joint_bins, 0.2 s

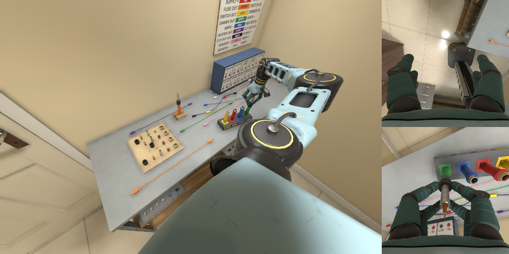R joints 84 106 -99 57 -78 73 73, 206 -768 133, 8 -5 -100, 56 83 0, 16, tips 19 -16 130, 19 16 131, -19 5 127, -19 -5 127. L joints 136 67 -115 117 -67 98 -41, 391 268 328, 0 0 -100, 0 -100 0, 112, tips 19 66 131, 19 -66 131, -19 -66 131, -19 66 131. Torso joints 723. Base. Head -52 50. Camera 100 -62 619, 40 -51 -76, -78 -62 0

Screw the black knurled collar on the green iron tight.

125 127 130 128 119 129 218 3 128 128 128 128 130 129 128 129 128 128 127 128 128 128 128 128 128 128 128 255 128 128 128 128 128 128 128 128 128 128 128 128 128 128 128 128 128 128
